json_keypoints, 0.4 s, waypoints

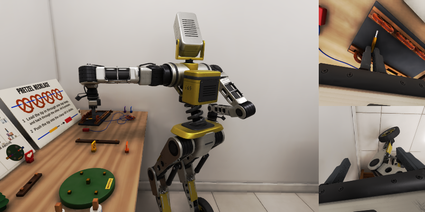R 80 -302 661, 0 -2 -100, -96 30 0, 110. L 394 447 821, 0 0 -100, 97 -24 0, 7. Base. Camera -709 678 1208, 80 -53 -27, -54 -84 4
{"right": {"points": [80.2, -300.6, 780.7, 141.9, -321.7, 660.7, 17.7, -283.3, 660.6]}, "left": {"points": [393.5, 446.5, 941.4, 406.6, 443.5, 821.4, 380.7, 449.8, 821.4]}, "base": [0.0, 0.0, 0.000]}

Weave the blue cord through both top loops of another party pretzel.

{"right": {"points": [80.2, -300.9, 780.8, 141.9, -321.9, 660.9, 17.7, -283.5, 660.8]}, "left": {"points": [403.1, 454.1, 957.6, 411.9, 459.2, 837.7, 394.5, 449.4, 837.6]}}
